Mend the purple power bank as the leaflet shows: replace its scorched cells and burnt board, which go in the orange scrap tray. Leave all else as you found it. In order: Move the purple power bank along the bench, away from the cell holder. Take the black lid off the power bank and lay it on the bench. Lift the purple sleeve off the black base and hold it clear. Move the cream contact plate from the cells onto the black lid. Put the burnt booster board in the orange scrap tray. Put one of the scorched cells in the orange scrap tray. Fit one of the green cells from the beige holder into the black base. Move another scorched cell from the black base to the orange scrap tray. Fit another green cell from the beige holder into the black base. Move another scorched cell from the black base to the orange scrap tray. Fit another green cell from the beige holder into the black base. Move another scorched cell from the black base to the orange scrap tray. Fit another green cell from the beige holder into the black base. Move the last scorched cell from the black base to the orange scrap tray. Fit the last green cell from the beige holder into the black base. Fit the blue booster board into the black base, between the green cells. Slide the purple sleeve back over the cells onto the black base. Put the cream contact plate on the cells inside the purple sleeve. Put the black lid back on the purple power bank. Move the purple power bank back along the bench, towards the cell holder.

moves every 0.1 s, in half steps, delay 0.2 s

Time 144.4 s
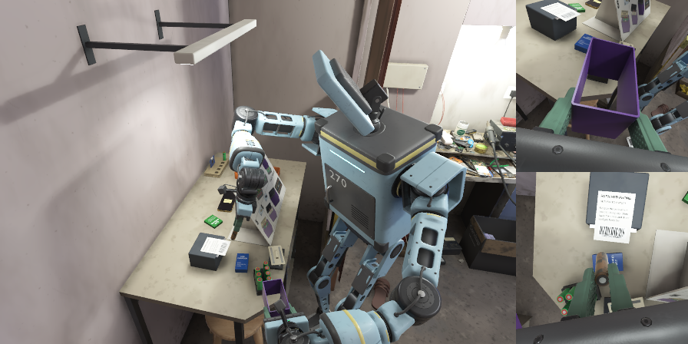C533 R473691459473596496490501600017e485621536 L513708385483550585598500519059e593665363

R442468584502506496500
R451472589502506496500e508494580
R461474592500506496500e512494583
R469478597499506494500e516498585
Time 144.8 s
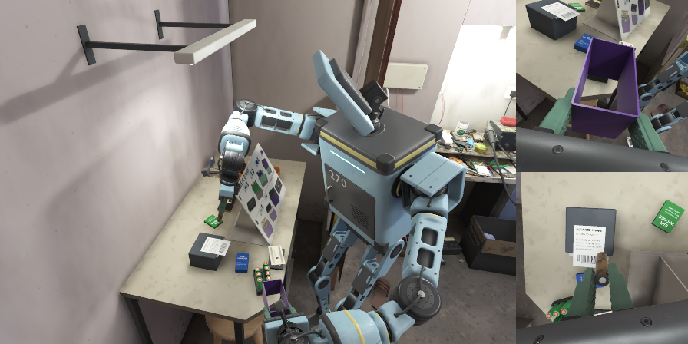C533 R460684477476597497495502600017e485620554 L512708385483550585598500519059e593665363

R480484602501506494500
R488484602502506496500
R496490605502506496500
R504494604500506496500
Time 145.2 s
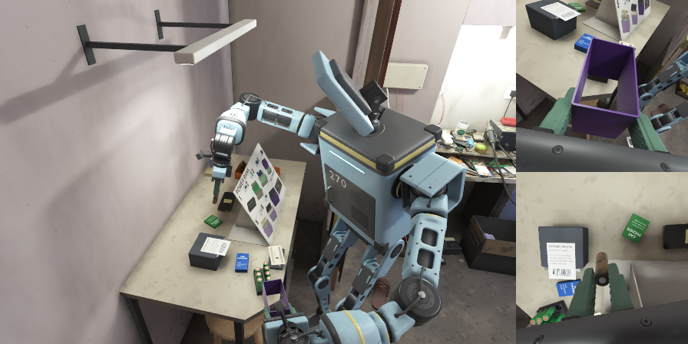C533 R455679499480598498499502600017e490621574 L512708385483550585598500519059e593665363

R512494603500506496500
R518496605501506494500e550516581
R520500605501506494500
R522500602502506496500
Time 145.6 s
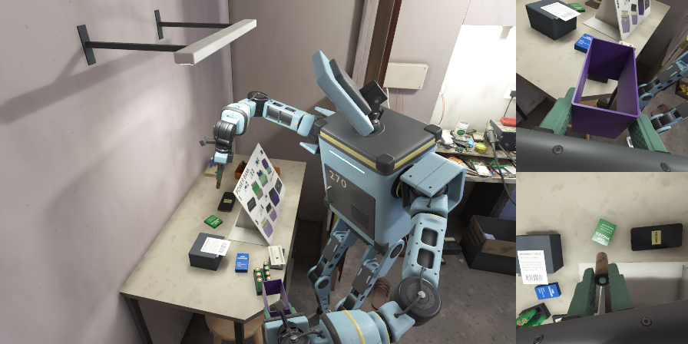C533 R458678522483599498504502600017e500626593 L513708385483550585598500519059e593665363

R522502602502506496500
R520500605500504496500
R520500603500504496500
R522498604502506496500
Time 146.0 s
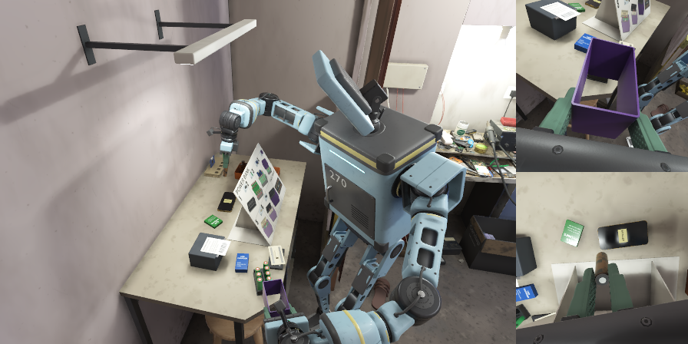C533 R462679545486599499508502600017e514634609 L513708385483550585598500519059e593665363

R522500604502506496500
R520500605502506496500
R520502603502506496500e561544524
R522506602502506496500
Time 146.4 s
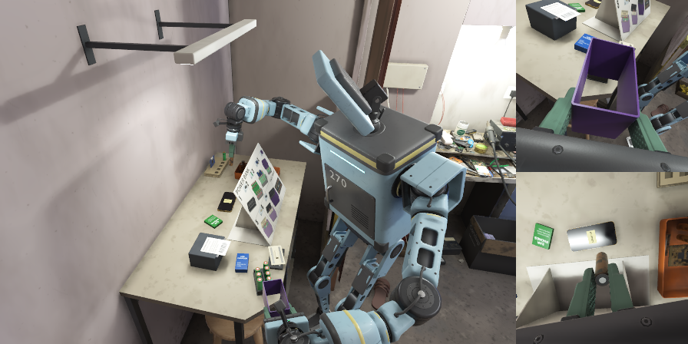C533 R468679568490599499512502599017e529643619 L513708385483550585598500519059e593665363

R524516600502504496500
R526524600501504494500e564508520 Le500500500
R524532598501506494500e566496520
R525540594502506496500
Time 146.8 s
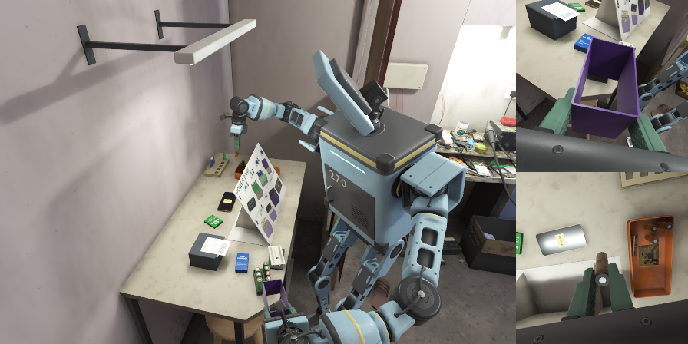C533 R473682591494600499516502599017e543650624 L512708385483550585598500519059e593665363

R525550588502506496500
R526558582502506496500
R526566576500506496500e545514504
R525568570500506496500e534518501
